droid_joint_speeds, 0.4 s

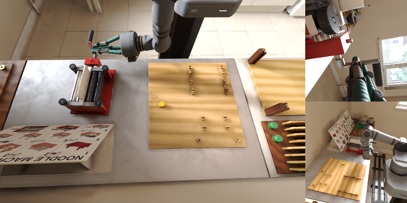R joints 95 -89 71 124 -125 96 45, 290 -472 111, -5 -98 -19, 50 -19 85, 9. Torso joints 764. Base. Camera 763 -239 632, -37 3 -93, 4 100 2

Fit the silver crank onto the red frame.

[-0.04, 0.05, 0.00, -0.06, 0.01, -0.01, -0.06, 1.00, 0.000, 0.000, 0.000, 0.000]
